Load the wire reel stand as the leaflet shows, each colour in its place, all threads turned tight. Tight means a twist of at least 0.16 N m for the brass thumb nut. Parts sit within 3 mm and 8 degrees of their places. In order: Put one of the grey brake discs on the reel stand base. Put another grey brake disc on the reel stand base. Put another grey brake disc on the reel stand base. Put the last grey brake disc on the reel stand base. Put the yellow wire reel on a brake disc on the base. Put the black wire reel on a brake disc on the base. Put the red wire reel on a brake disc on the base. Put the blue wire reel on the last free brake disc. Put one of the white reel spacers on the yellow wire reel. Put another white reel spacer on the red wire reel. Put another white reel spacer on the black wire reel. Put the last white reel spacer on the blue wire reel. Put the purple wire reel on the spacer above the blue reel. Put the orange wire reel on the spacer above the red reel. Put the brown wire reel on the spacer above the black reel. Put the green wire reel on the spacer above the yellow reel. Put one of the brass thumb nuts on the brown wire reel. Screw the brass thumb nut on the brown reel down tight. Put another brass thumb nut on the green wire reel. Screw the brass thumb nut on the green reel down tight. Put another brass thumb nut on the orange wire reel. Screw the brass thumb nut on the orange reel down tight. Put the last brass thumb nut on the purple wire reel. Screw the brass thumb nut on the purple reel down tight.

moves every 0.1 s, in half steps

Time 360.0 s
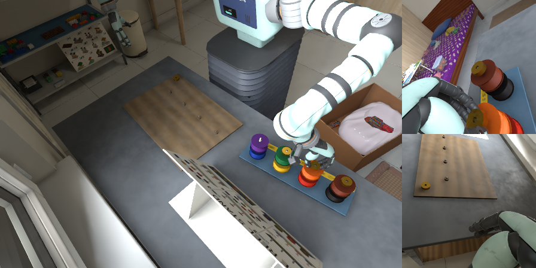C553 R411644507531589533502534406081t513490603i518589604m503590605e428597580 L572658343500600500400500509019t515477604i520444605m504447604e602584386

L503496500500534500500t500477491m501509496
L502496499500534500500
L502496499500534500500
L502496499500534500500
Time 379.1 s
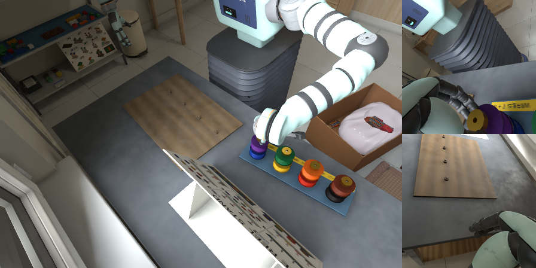C553 R411644507531589533502534406081t513490603i518589604m503590605e428597580 L536657369500600500509500400023t513479604i520443605m505444605e594593382

L501498502t501492498i499503499m500503498
Lt501487497i499505498m500505498
L501498502500528500500t501488497
L502498503500570500500t501488497i499507498m500506498
L501498504498594501500t501488497
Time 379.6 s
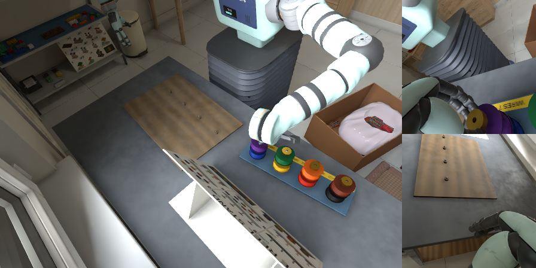C553 R411644507531589533502534406081t513490603i518589604m503590605e428597580 L537657369499600500483500401021t513478604i520443605m505445605e590593381

L501498504497602500500
L502498503499604498500
L502498503499602498500
L502498503499602498500
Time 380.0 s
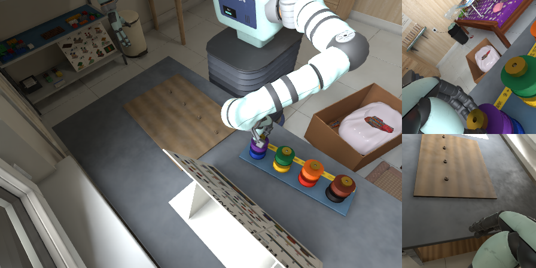C553 R411644507531589533502534406081t513490603i518589604m503590605e428597580 L537657369499600500419499441021t513478604i520443605m506446605e580589380

L501498502499604498500
L503496500500604500500
L503496500500604500500
L503498500499602498500
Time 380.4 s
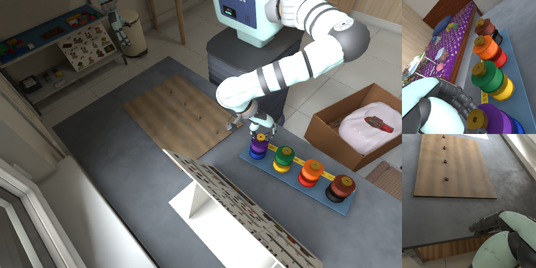C553 R411644507531589533502534406081t513490603i518589604m503590605e428597580 L537657369500600500401500517020t513477604i520443605m506445605e580582381

L503498500500602500500
L503496500500602500500
L503496500500600500500
L502498499500600500500
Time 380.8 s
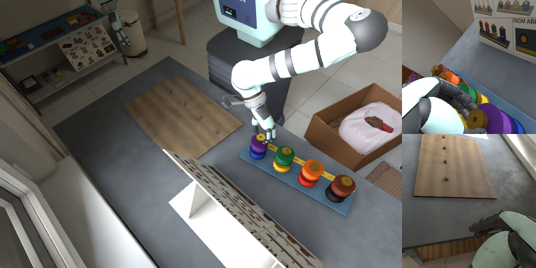C553 R411644507531589533502534406081t513490603i518589604m503590605e428597580 L537657369500600500443500582020t513477604i520443605m506445605e589579383

L502498499498600501500
L502498499500600503500
L502498499501602502500
L502498499500602500500
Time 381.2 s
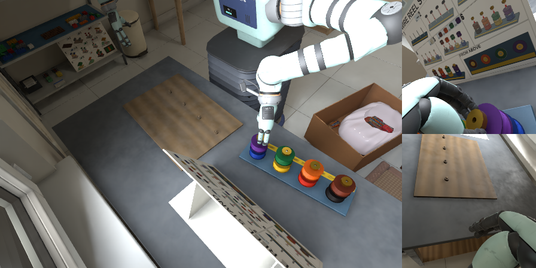C553 R411644507531589533502534406081t513490603i518589604m503590605e428597580 L537657369500600500518500598020t512477604i520443605m506445605e609579391

L502498499500600500500
L503498500503596500500
L501498502503588500500
L500498500501574502500t501492498i500505499m500504499
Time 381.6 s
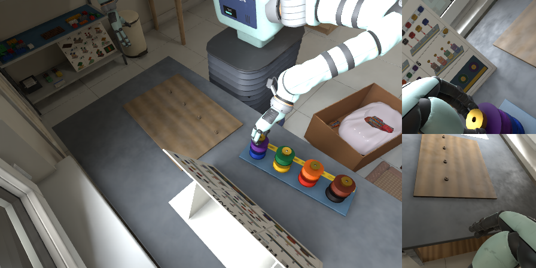C553 R411644507531589533502534406081t513490603i518589604m503590605e428597580 L537657368502600500580499560020t512477604i520443605m506445605e620580398

L502496499501540504500t500498500i500501500m500501500
L501496502500502503500t500501500i500499500m500499500
L502498503502460499500t500501500i500499500
L502500503502428499500t500502500i500498500m500498500
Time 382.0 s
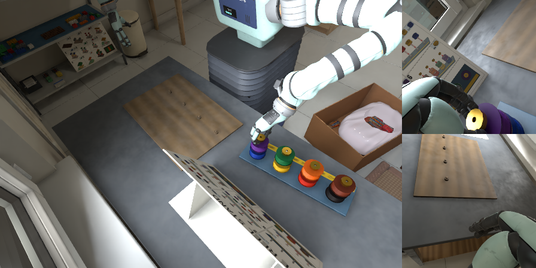C553 R411644507531589533502534406081t513490603i518589604m503590605e428597580 L537657368501600500583499556023t512478604i520442605m506443605e620580399

L501498502500412500500t500503500i500498500m500498500
L500496500498404501500t500504500i499496500m500497500
L500496500498400501500i500499500e428492454
L501496502497398500500i500499500m500497500
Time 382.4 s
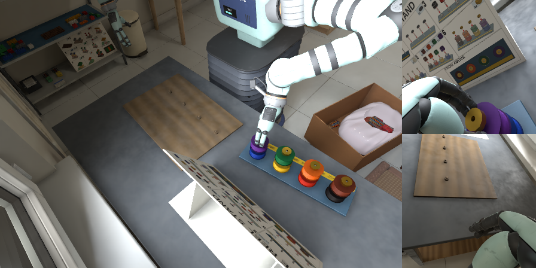C553 R411644507531589533502534406081t513490603i518589604m503590605e428597580 L537658369499600502526499596030t512482604i520438605m506440605e611579392

L501494502496398498500t501502500
L500496503499400498500i500499500m500498500
L500496503500400500500
L500496503499398498500
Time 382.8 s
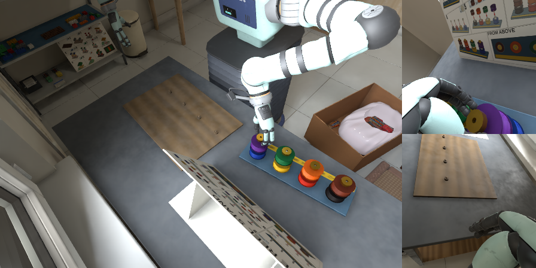C553 R411644507531589533502534406081t513490603i518589604m503590605e428597580 L537657369499600500452499588033t513483604i520438605m506438605e593578384

L500498503500398497500
L500498503502400499500
L501496502500402500500
L501496502499402498500
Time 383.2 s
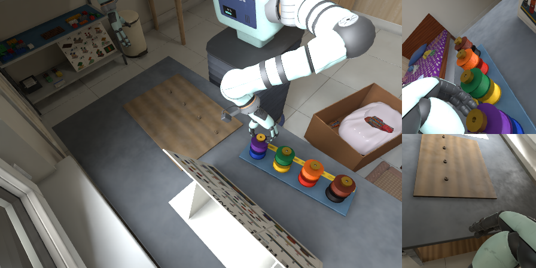C553 R411644507531589533502534406081t513490603i518589604m503590605e428597580 L537657369499600500405499530033t513484604i520438605m506438605e581581381

L501498502502402499500
L500498500500402500500
L500498500500402500500
L500498500500404500500
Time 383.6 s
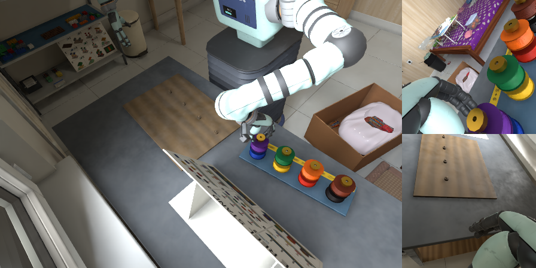C553 R411644507531589533502534406081t513490603i518589604m503590605e428597580 L536657369500600500411500455033t513484604i520438605m506438605e579587380

L502498499500404500500e519524498
L503498500501406502500t500499500i500501500m500502500
L503498500501436502500t500495500i500505500m500505500
L503498500498476501500
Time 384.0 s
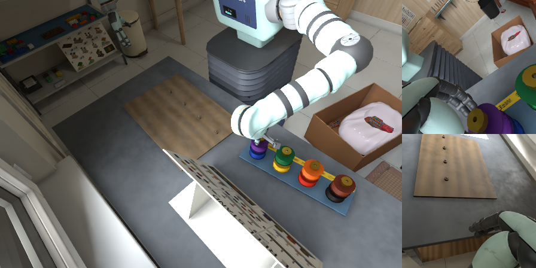C553 R411644507531589533502534406081t513490603i518589604m503590605e428597580 L536657369500600500456501410030t513482604i520439605m506440605e585592380

L501496502498496501500i500505500m500505500
Lt500497500i500505500m500504500
Lt500501500i500501500m500501500
Lt500496499i499502499m500501499
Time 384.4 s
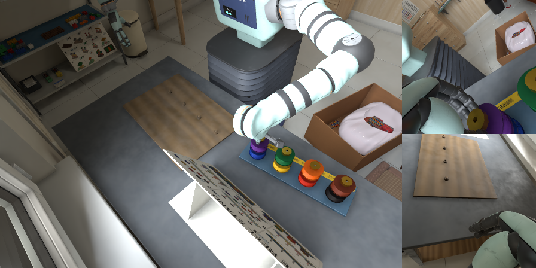C553 R411644507531589533502534406081t513490603i518589604m503590605e428597580 L536657369500600500458500409024t513480604i520442606m506444605e585592380

L503498500500504500500t500492498i499504498m500503498
L501498502500534500500t501491498i499505499
L501498502500574500500t501491498i500505499m500504499
L502498503500594500500t500490498i500506499
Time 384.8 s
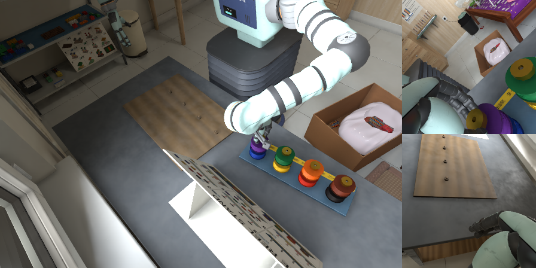C553 R411644507531589533502534406081t513490603i518589604m503590605e428597580 L537657369499600500428500431021t514478604i520443605m506444605e582590380

L502496503500600500500t500490498m500505499
L502496503499600498500t500489497i499507498
L504498502499598498500m499506498
L504498502500598500500t499488497i499508498m499507498
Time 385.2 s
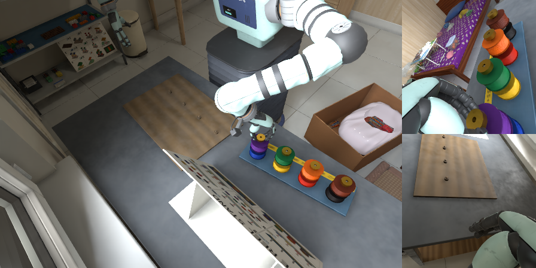C553 R411644507531589533502534406081t513490603i518589604m503590605e428597580 L537657369500600500400500500021t514478604i520444605m505445605e578584380

L504496502500600500500
L503496500500598500500
L503498500500598500500
L503498500498598501500
